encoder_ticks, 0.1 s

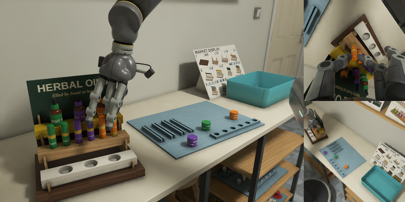R joints 27 37 33 105 -38 41 -85, 645 6 192, 18 7 -98, -8 100 5, 13, tips 0 -19 175, 30 95 176, 0 17 177, -30 95 176. Torso joints 818. Base. Camera 297 629 475, 32 -89 -34, -94 -34 0
2359,2472,2426,3243,1618,2511,1080,13,0,-19,175,30,95,176,0,17,177,-30,95,176,818,0,0,2048

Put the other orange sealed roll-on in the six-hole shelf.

2348,2474,2416,3246,1611,2503,1094,0,0,-9,171,30,95,177,0,2,172,-30,94,177,818,0,0,2048
